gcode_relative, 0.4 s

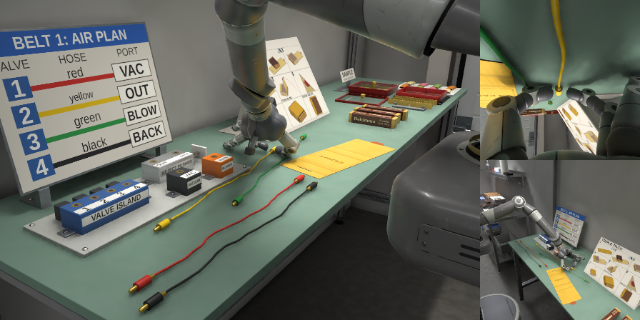R 675 -403 10, 20 -63 -75, 98 18 11, 22, tips 0 -24 158, 30 123 158, 0 21 160, -30 125 157. Camera 14 598 406, 58 -75 -34, -79 -61 1

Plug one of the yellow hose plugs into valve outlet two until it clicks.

G91 G1 X1.7 Y-3.1 Z-1.2 A0.0 B0.0 C0.0 S22.9
M100 (thumb) 0.0 -0.9 0.9
